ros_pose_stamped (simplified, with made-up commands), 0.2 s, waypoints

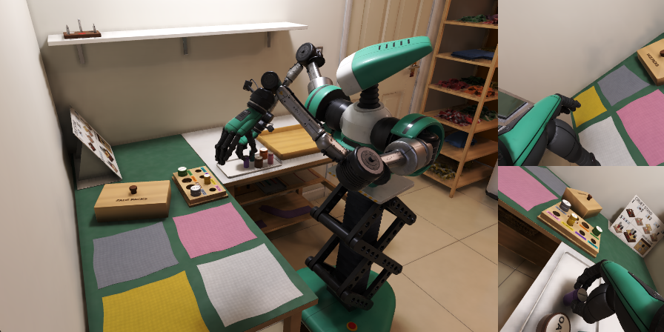R 239 -518 60, 0 0 -100, 99 -16 0, 19, tips 15 29 124, 24 61 125, 6 65 126, -10 40 60, -21 40 54. L 565 -4 375, 0 1 -100, -100 0 0, 96, tips 15 12 123, 21 -106 124, 4 -106 125, -13 -107 122, -28 -104 102. Base. Camera 992 795 815, -45 -76 -47, -86 50 0
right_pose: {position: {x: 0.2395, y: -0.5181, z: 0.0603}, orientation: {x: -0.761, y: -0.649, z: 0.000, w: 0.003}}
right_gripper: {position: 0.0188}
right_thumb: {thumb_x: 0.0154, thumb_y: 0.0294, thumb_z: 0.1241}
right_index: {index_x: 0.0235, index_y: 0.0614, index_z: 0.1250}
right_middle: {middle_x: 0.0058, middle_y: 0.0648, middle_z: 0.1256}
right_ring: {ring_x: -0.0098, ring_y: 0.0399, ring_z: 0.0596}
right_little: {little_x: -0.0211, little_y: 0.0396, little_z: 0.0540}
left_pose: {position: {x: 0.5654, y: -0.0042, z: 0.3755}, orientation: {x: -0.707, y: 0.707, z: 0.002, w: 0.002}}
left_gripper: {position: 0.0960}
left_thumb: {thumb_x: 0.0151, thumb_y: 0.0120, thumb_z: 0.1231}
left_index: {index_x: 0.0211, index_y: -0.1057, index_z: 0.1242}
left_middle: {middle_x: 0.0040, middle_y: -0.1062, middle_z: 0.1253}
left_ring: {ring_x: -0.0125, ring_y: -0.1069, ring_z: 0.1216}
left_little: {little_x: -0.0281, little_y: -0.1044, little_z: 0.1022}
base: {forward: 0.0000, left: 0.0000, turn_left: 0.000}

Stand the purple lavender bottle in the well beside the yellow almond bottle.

right_pose: {position: {x: 0.2396, y: -0.5182, z: 0.0730}, orientation: {x: -0.761, y: -0.649, z: 0.000, w: 0.003}}
right_gripper: {position: 0.0041}
right_thumb: {thumb_x: 0.0162, thumb_y: 0.0429, thumb_z: 0.1202}
right_index: {index_x: 0.0226, index_y: 0.0556, index_z: 0.1233}
right_middle: {middle_x: 0.0056, middle_y: 0.0569, middle_z: 0.1228}
right_ring: {ring_x: -0.0099, ring_y: 0.0408, ring_z: 0.0583}
right_little: {little_x: -0.0206, little_y: 0.0394, little_z: 0.0532}
left_pose: {position: {x: 0.5655, y: -0.0041, z: 0.3755}, orientation: {x: -0.707, y: 0.707, z: 0.002, w: 0.002}}
base: {forward: 0.0000, left: -0.0001, turn_left: 0.000}
